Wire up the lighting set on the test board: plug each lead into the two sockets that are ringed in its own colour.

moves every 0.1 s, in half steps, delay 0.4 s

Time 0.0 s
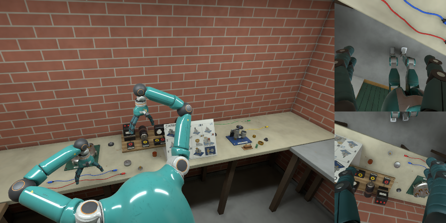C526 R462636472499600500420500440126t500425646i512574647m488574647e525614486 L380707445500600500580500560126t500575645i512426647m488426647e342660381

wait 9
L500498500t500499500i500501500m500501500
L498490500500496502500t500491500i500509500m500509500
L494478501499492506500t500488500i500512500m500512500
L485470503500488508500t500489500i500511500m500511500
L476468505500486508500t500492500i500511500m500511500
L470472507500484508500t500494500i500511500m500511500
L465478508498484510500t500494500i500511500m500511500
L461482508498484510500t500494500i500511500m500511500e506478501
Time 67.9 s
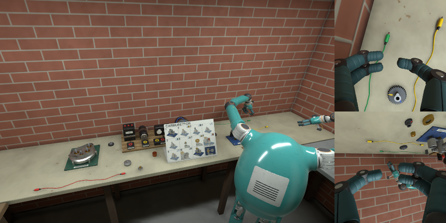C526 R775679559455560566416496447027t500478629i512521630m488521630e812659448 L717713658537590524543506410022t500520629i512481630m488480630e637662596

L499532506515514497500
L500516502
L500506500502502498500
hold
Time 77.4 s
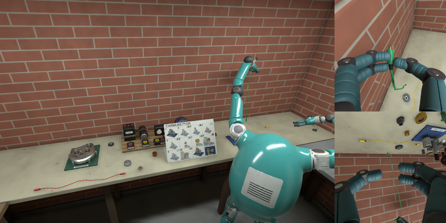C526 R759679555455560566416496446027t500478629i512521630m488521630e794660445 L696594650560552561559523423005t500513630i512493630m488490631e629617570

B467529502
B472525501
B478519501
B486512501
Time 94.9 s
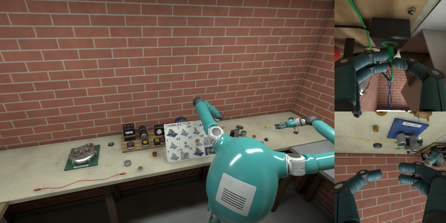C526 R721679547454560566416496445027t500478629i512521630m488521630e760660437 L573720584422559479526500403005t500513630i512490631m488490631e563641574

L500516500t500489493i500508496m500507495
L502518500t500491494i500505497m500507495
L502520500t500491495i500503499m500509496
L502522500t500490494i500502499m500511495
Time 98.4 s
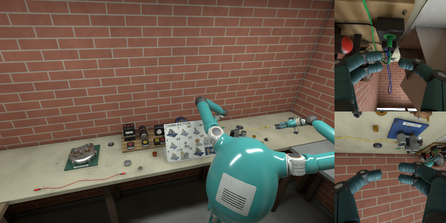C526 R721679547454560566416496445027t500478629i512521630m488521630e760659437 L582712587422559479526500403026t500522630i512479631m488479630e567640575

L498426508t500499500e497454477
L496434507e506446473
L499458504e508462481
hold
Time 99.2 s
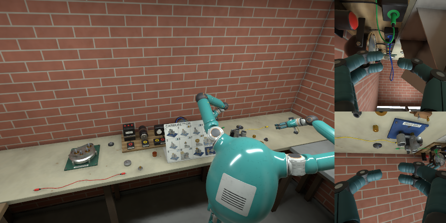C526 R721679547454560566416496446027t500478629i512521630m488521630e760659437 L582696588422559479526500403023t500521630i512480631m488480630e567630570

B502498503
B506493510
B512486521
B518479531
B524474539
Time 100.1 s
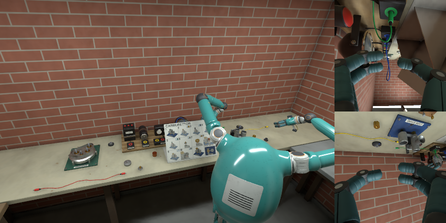C526 R724679557449560562421496438027t500478629i512521630m488521630e772660451 L581696586424559473534500406023t500521630i512480631m488480630e568630566

B523474540
B519479532
B513485522
B507493511
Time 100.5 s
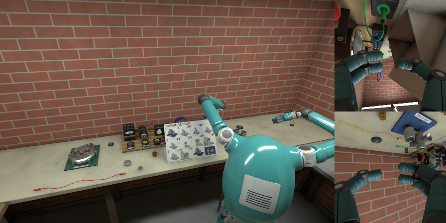C526 R727679574440560554431496428027t500478629i512521630m488521630e789660475 L581696582428558462547500412023t500521630i512480631m488480630e571630561

hold
hold
hold
hold
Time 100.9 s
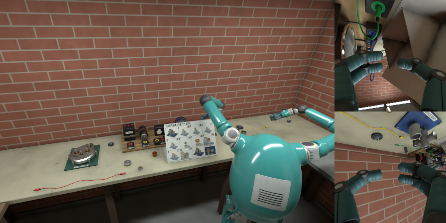C526 R727679582437560549436496423027t500478629i512521630m488521630e795660488 L581697581431558457553500415023t500521630i512480631m488480630e572630558

hold
hold
hold
L503478503508502494500
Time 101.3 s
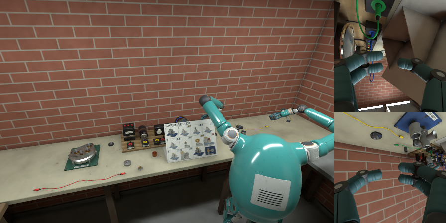C526 R726679582437560549436496423027t500478629i512521630m488521630e796660489 L580697580431559457553500415023t500521630i512480631m488480630e572630558

L511454507513504487500e484472470
L527440518521506480500e491466469
L542440532524506477500e493478478
L553450545526506475500e500490492
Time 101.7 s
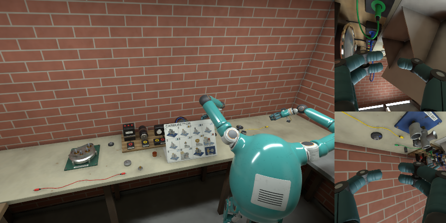C526 R726679582437560549436496423027t500478629i512521630m488521630e796660489 L581695581432560458553501415023t500521630i512480631m488480630e571630557

L560466551526506475500
L566478552525508473500
L566488552525508473500e512504511
L566498552525506473500
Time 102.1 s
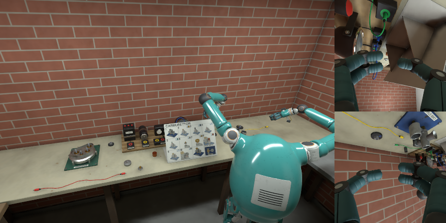C526 R726679582437560549436496423027t500478629i512521630m488521630e796660489 L589683587442577473550507413023t500521630i512480631m488480630e570625552

L564508554525506473500
L566516554525508473500
L564526552525508473500
L561534549523506470500
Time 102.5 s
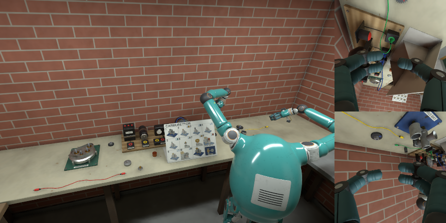C526 R726679582437560549436496423027t500478629i512521630m488521630e796660489 L603680598456589489547512413023t500521630i512480631m488480630e572624554

L557542546523506470500
L552550543523508470500
L548558542523508470500
L543564537522506468500e479524503
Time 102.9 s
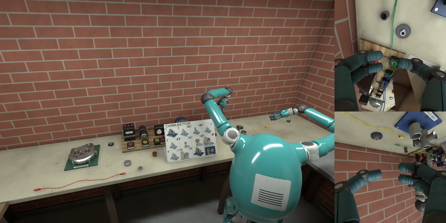C526 R726679582437560549436496423027t500478629i512521630m488521630e796660489 L619686611478597509546518413023t500521630i512480631m488480630e574627557

L538572531522506468500
L529580525522508468500
L520586521521508470500
L513588515522506468500
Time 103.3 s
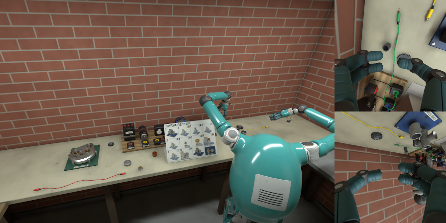C526 R726679582437560549436496423027t500478629i512521630m488521630e796660489 L629696619498597523545522414023t500521630i512480631m488480630e572631559

L508588510519506470500
L503572503516506475500
L500550500512504482500e486522499
L500526500
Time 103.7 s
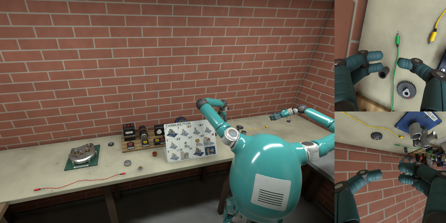C526 R726679582437560549436496423027t500478629i512521630m488521630e796660489 L637715625524589539546525415023t500521630i512480631m488480630e565641559

L500508500501500496500
hold
L498498500500500500500
L502502502
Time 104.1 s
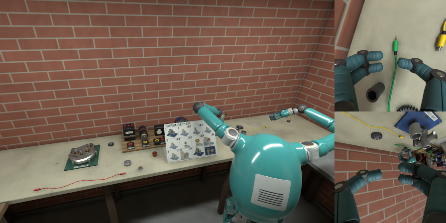C526 R726679582437560549436496423027t500478629i512521630m488521630e796659489 L637727625537581545547526415023t500521630i512480631m488480630e561646559

L516512510
L531526517
L531538517
L523542516
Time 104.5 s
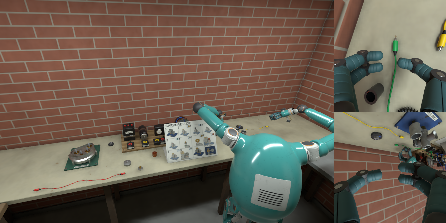C526 R726679582437560549436496423027t500478629i512521630m488521630e796659489 L638727625537581545547525415023t500521630i512480631m488480630e561646559

L513534507
L503520503
hold
L500502500
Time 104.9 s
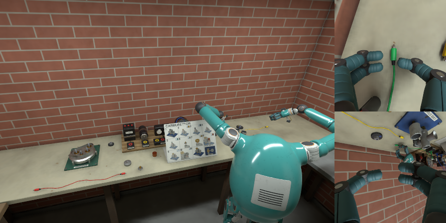C526 R726679582437560549436496423027t500478629i512521630m488521630e796659489 L644734629537581545547525415023t500521630i512480631m488480630e568649565

hold
hold
Lt500496500i500505500m500505500
L500502500
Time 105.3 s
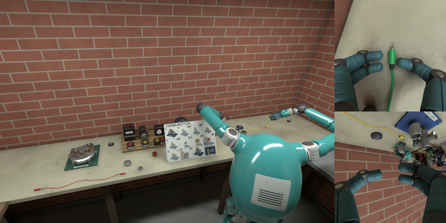C526 R726679582437560549436496423027t500478629i512521630m488521630e796659489 L644737629537581545547525415023t500521630i512480631m488480630e569651566

L500506500t500496500i500505500m500505500
L500508500t500497500i500505500m500505500
L500506500t500497500i500505500m500505500
Lt500497500i500505500m500505500
Lt500496500m500503500
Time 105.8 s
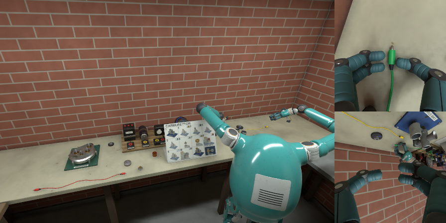C526 R726679582437560549436496423027t500478629i512521630m488521630e796659489 L644737629537581545547525415015t500517630i512485631m488485630e569651566

Lt500496500
Lt500499499i500501499
Lt500498498i500502499m500503499
hold
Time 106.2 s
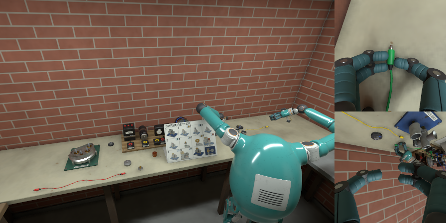C526 R726679582437560549436496423027t500478629i512521630m488521630e796659489 L644738629538581545547525415007t500514630i512490631m488490630e569651566

Lt500497498i500503499m500504499
L500494500
L500486500
L500478500i500501500
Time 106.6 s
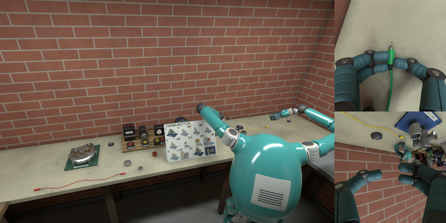C526 R726679582437560549436496423027t500478629i512521630m488521630e796659489 L644738629537581545547525415006t500513629i512491630m488490630e569651566

L500476500t500498499m500503498
L500472500
L500472500e499484494
L500482498e501488496
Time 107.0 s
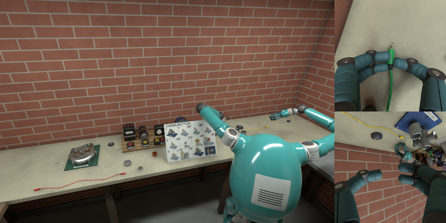C526 R726679582437560549436496423027t500478629i512521630m488521630e796659489 L644736629537581545547525415005t500513629i512493630m488490631e568650566

Lm500504498e500494498
L500500500
hold
L500496500
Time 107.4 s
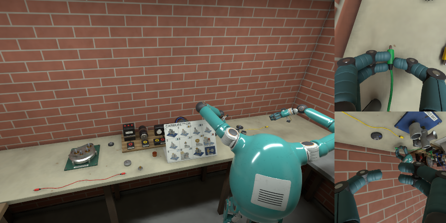C526 R726679582437560549436496423027t500478629i512521630m488521630e796659489 L644730629537581545547525415005t500513629i512493630m488490631e568648564

L500472500503494497500
L500446498506484491500
L497418497509476488500
L495402495509472486500
L491394494512468484500e475474467
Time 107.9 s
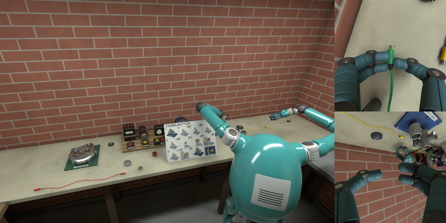C526 R726679582437560549436496423027t500478629i512521630m488521630e796659489 L644729629537581545547525416005t500513629i512493630m488490631e567647564

L489396493513468487500e479472468
L485396493513468487500
L484396490515468487500
L478398489515470489500
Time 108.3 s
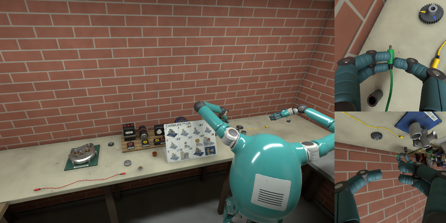C526 R726679582437560549436496423027t500478629i512521630m488521630e796660489 L643711628536574557564525428005t500513629i512493630m488490631e561642557

L474398488514470491500
L471402485516468491500e493478478
L467404482518468492500e495476478
L461404481518468492500
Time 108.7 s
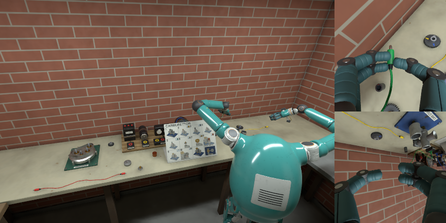C526 R726679582437560549436496423027t500478629i512521630m488521630e796660489 L640688627527564572582524448005t500513629i512493630m488490631e557638551

L455408479518468494500
L446416475517468496500i500501500m500505497e489500487
L442424474517470496500e486510491
L448448478515476497500t500497499m500506496
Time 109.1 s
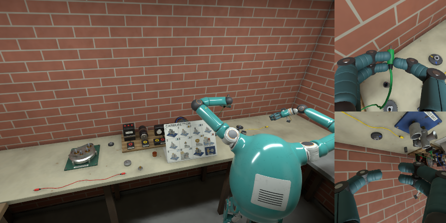C526 R726679582437560549436496423027t500478629i512521630m488521630e796659489 L632666624513553584593523471005t500513629i512493630m488490631e554634547

L459470482511482498500
L478486489m500505497
Lt500498500i500499501m500504498
hold
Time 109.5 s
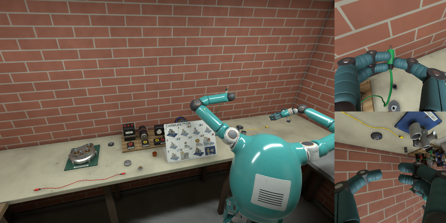C526 R726679582437560549436496423027t500478629i512521630m488521630e796660489 L621648619495541591598521496004t500513629i512494630m488490631e551635544

Lt500498499
hold
Lm500503498 B500501500
B497504502
